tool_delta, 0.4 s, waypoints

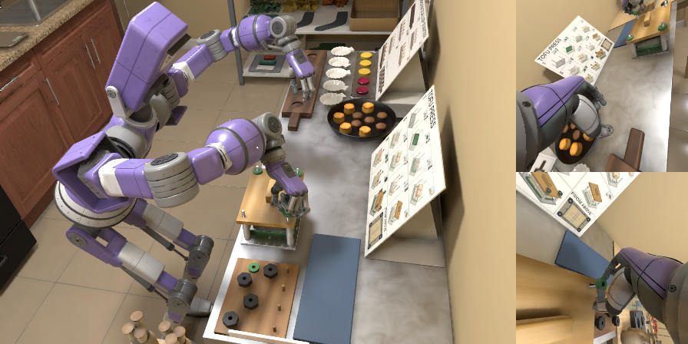R -12 812 771, -27 90 -34, 78 0 -62, 12, tips 17 27 106, 17 65 107, 6 44 67, -10 42 60. L 64 785 1297, 0 100 -1, -52 1 85, 42, tips 15 -18 125, 23 -76 125, 6 -75 126, -10 -40 66. Base. Camera 936, -7 65 76, 99 10 0

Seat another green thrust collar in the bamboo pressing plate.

R503500510499501499497t500501499i500497499m500501499r500500500 L500500500500500500501t500500500i500500500r500500499 B500500500
